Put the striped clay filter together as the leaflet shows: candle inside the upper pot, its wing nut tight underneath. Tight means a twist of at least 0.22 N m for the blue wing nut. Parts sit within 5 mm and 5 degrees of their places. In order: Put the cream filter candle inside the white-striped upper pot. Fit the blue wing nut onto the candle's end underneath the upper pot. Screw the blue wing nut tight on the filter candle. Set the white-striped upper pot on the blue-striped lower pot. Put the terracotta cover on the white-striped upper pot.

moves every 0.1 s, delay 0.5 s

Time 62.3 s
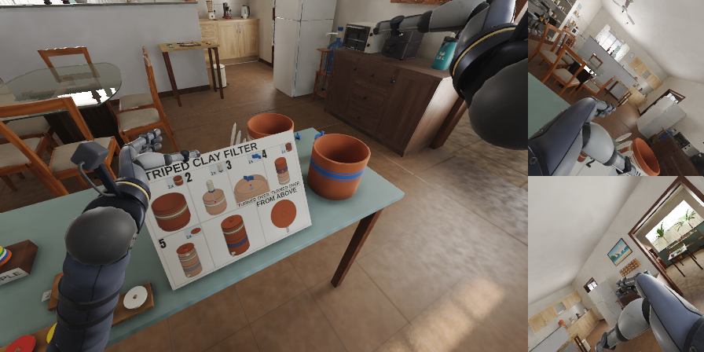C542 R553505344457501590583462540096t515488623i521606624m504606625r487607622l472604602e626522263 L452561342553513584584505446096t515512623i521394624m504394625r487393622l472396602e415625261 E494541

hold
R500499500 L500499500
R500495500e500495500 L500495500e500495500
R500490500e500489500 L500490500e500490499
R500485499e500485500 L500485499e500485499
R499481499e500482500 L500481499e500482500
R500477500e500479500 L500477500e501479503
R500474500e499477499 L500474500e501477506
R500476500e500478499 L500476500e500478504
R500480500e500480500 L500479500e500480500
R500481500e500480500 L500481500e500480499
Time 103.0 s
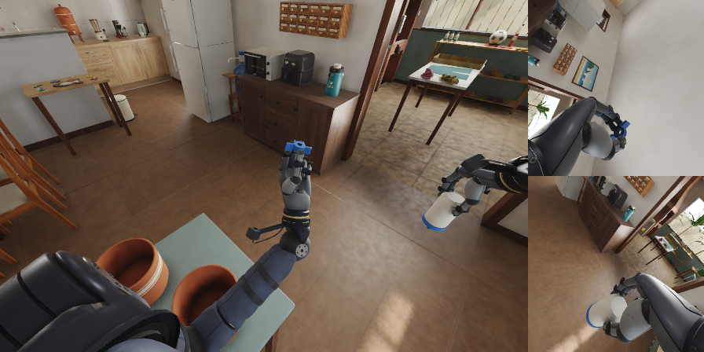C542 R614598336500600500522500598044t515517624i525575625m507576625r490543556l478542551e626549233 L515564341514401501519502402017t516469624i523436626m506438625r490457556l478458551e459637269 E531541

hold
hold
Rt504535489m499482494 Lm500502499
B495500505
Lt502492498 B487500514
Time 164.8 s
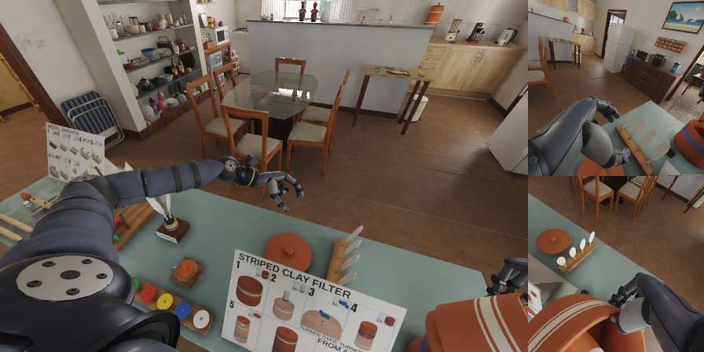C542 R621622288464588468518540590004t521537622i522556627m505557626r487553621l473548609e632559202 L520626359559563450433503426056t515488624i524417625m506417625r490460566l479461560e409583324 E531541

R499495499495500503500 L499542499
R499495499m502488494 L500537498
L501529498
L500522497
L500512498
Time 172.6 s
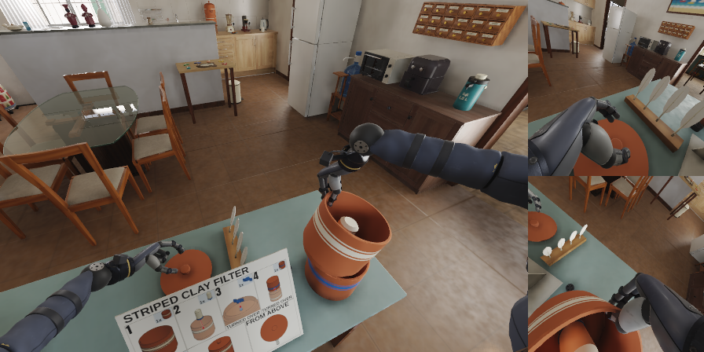C542 R548619355513593466458536583003t522538622i521557627m503555625r488549621l473548609e614558299 L424676338577564500500500400056t515488624i524417625m506417625r490460566l479461560e386610243 E488541

R499501500499500492500t496532482i498468485m501494497
R499500499499500493500m501498499
R499498499t493529483m500502501
Rt492526485i499466483m500499499
hold
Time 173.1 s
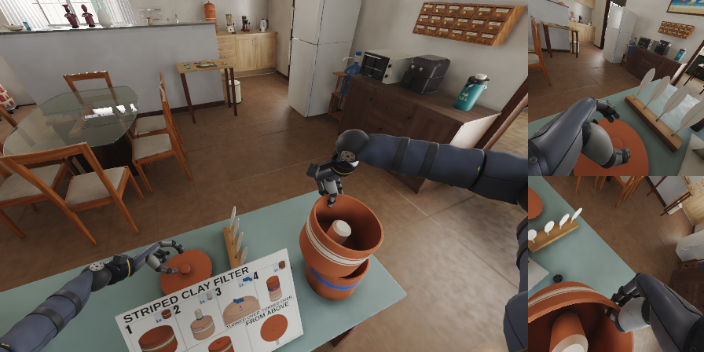C542 R550622356530591473465537586000t525540622i521558628m504550623r488547619l473548609e609557304 L424676338577564500500500400056t515488624i524417625m506417625r490460566l479461560e386610243 E488541

hold
Rt490524486i499466484 L500488499t500495500i500505500m500505500
L501476498500500501500
L506468497501500502500t500496500m500505500e480480493
Rt489524486 L513465495502501502500t500491499i500504500m500504499r500500499l500500499e479477494
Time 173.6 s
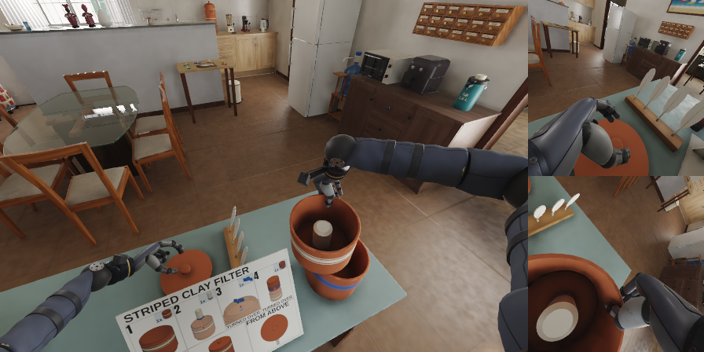C542 R550623357539589475468539587000t528545620i519559628m504546621r488546619l473548609e607557306 L424676338577564500500500400056t515488624i524417625m506417625r490460566l479461560e387610243 E488541

L520464494502502503500t500499500i500501500m500501500r499500500l500499500
Rt488523486 L527463493503502504500t500501500l500499500
L533462491504502505500r500500501l500500501
Rt487523486 L536463490504502506500
L534467491503502505500
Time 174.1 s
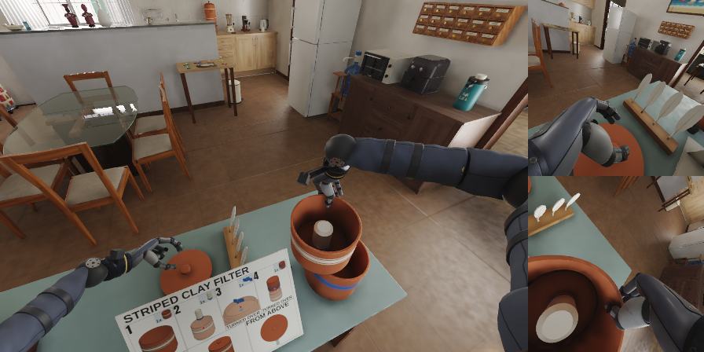C542 R550623357539589475468539586000t528545620i520560628m504545620r488546619l473548609e607557306 L426667338576565501501500400047t515484624i524422625m506422625r490460566l479461560e381605241 E488541

L531471491503503504500
Rt486524486 L532472491503503505500
L536469490503503506500
L540467489504502506500
Rt485524486 L542468489505502507500
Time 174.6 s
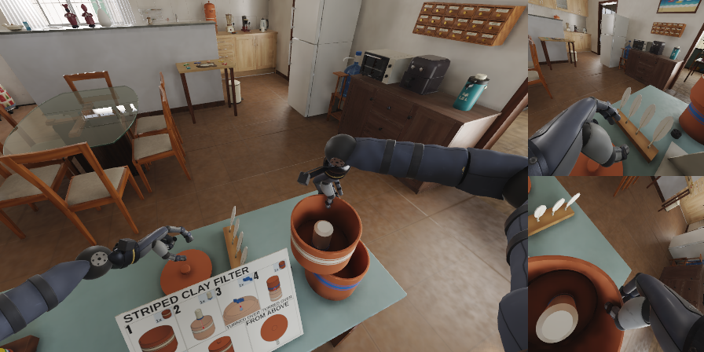C542 R550623357538589475468539587000t528545620i520559628m504545620r488546619l473548609e607557306 L441648334570572502497506400046t515483624i524423625m506423625r490460566l479461560e371589241 E488541

L543469489505503507500
Rt484523486 L544470489505503507500
L545471489505503508500
L546473488505503508500
L547475487505503508500
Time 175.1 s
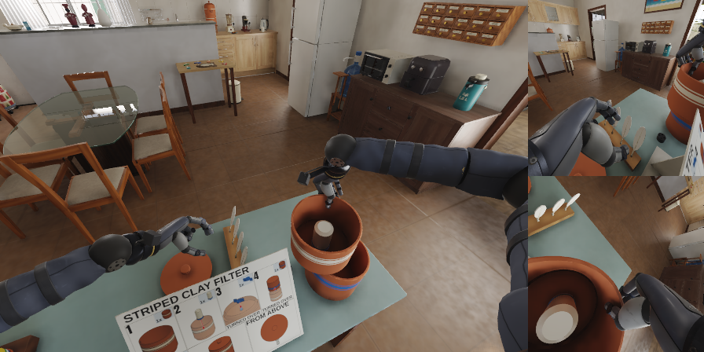C542 R550623357538589475468539587000t527545620i520560628m504545620r488546619l473548609e607557306 L462630329561579504490512401046t515484624i524423625m506423625r490460566l479461560e373589248 E488541

L547477487505504508500
L548479487505504508500e543498543
L550482486505503508500e549495543
L550484486505503509500
L551486486505504509500
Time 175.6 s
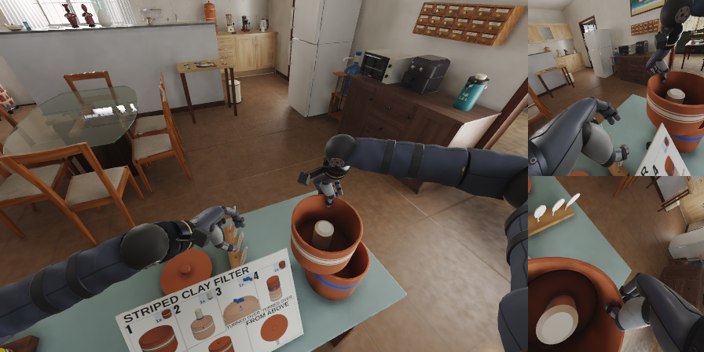C542 R550623357538589475468539587000t527544620i520559628m504545620r488546619l473548609e607557306 L486615323549587509483520403046t515484624i524423625m506423625r490460566l479461560e387595265 E488541

L549490486505504508500
L544496488505503507500e551491520
L535503491504502506500e539493513
L520511495
L508514497501501501500
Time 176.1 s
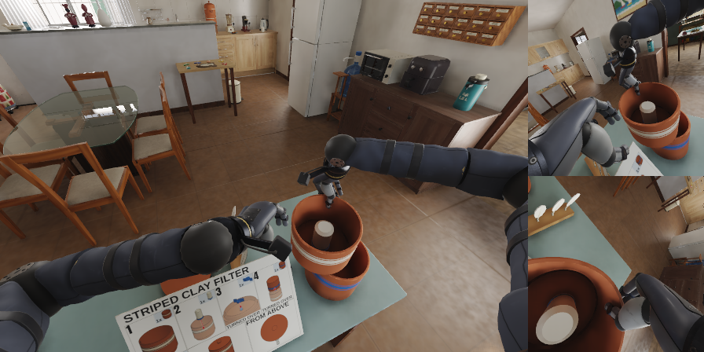C542 R550623357538589475468539587000t527544620i520559628m504545620r488546619l473548609e607557306 L513605317536592514473525407046t515484624i524423625m506423625r490460566l479461560e415592287 E488541

L501508498
hold
hold
hold
hold
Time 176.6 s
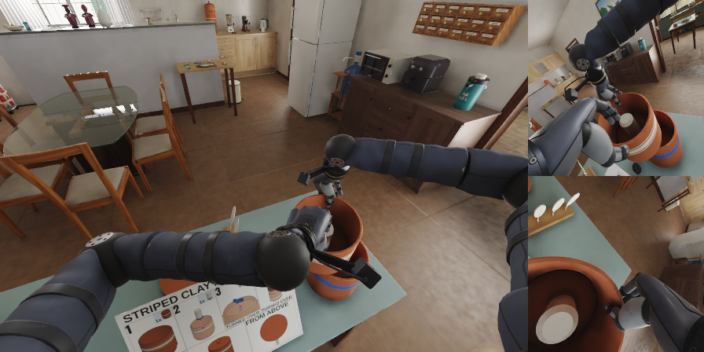C542 R550623357538589475468538587000t527544620i520559628m504545620r488546619l473548609e606557306 L530606314526595519467527410046t515484624i524423625m506423625r490460566l479461560e432590293 E488541

L502510499501500501500t500497500i500502500m500502500
L503521499502499503500t500495500i500505500m500505500
L504526499
L504526500501500502500t500499500i500501500m500501500e502508496
L502524501t501490499i500504500m500504499r500500499l500500498e500506496
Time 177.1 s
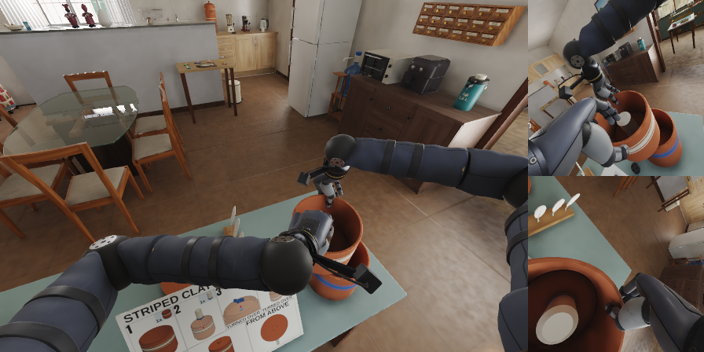C542 R550623357538589475468538587000t527544620i520559628m504545620r488546619l473548609e607557306 L531608314526595519466528410046t515484624i524423625m506423625r490460566l479461560e432591293 E488541

L501519500t500498500i500501500m500501500r499500500l500500499e499507496
L500511499t500492499i500505499m500505499r500500499
L499503499t499503501i500499500m500500501r500500501
Li500499500
hold
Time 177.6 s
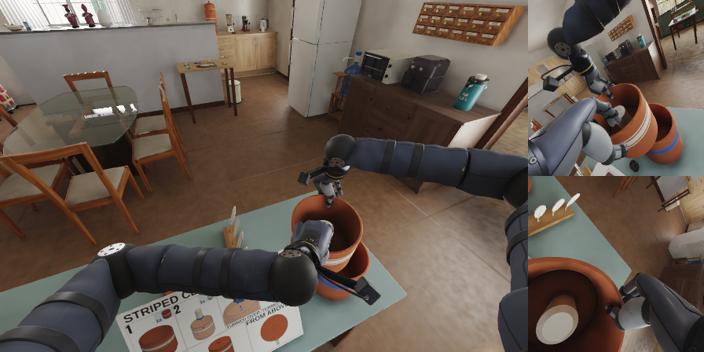C542 R550623357538589475468539587000t527544620i520559628m504545620r488546619l473548609e607557306 L533620314522595521465528410038t515480624i524427625m506427625r490460566l479461560e434596291 E488541

Lt500496500i500503500m500504500
Lt500494500m500506500
Li500504501
Lt500495500i500504500m500505500
Lt500495500i500505500m500506500
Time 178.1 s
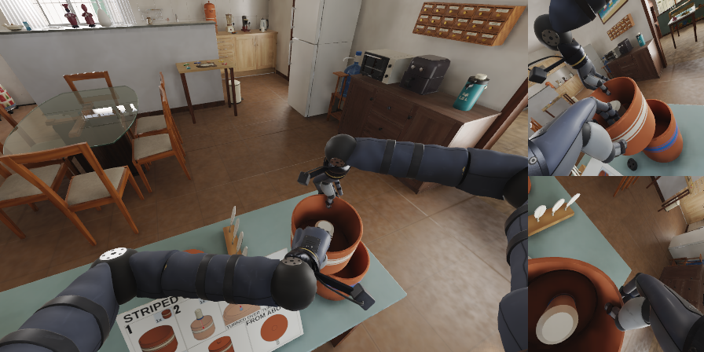C542 R550623357538589475468539587000t527544620i520559628m504545620r488546619l473548609e607557306 L534624315523595521465528410033t515477625i524429625m506429626r490460566l478461559e434597290 E488541

Rt484523487i498466484 Li500506500m500506500
Lt500495500i500505500m500506500
Lt500495500i500505500m500506500
Lt500495500i500506500m500506500
Lt500495500i500505500m500506500
